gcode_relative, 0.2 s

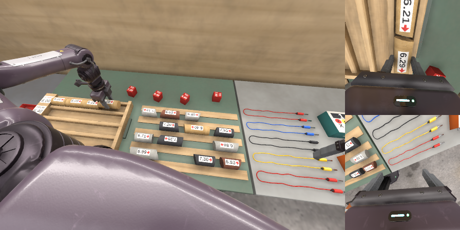R 409 -367 257, 0 0 -100, -1 -100 0, 110. L 376 549 69, 0 0 -100, 95 32 0, 47. Base. Head 26 57. Camera 118 32 653, 49 24 -84, 43 -90 0

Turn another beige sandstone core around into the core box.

T2 G91 G1 X-0.8 Y0.9 Z-12.9 A0.0 B0.0 C0.0 S29.9
